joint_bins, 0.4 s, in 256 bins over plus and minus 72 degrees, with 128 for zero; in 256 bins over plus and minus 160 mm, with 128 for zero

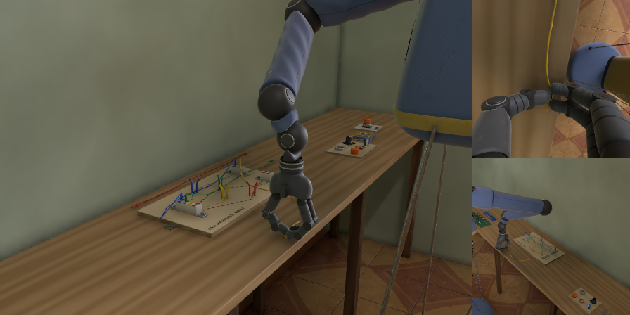R joints 77 18 -123 118 -62 -28 3, 450 -20 17, 0 0 -100, -100 -7 0, 0, tips 0 -13 158, 15 7 159, -15 9 160. Torso joints 899. Base. Camera -66 1033 604, 52 -80 -31, -84 -54 0

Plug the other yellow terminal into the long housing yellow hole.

131 128 130 132 125 130 131 0 128 129 127 128 127 128 128 126 128 128 128 128 128
